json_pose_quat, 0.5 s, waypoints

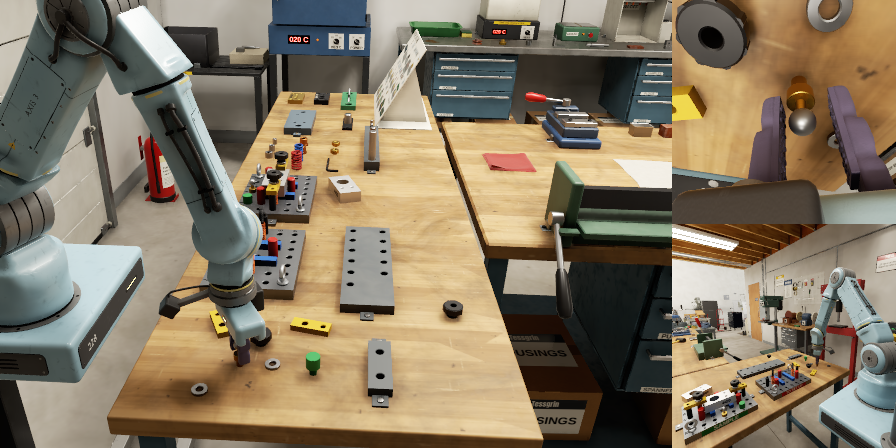R 438 -94 23, 0 1 -100, 51 -86 -1, 27. Base. Camera 617 -812 600, -4 89 -45, 100 5 2
{"arm": {"position": [0.438, -0.094, 0.023], "rotation": [0.003, -0.965, -0.264, -0.001], "gripper": 0.027}, "base": [0.000, 0.000, 0.000]}

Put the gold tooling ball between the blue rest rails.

{"arm": {"position": [0.439, -0.094, 0.018], "rotation": [0.003, -0.966, -0.260, -0.002], "gripper": 0.013}}
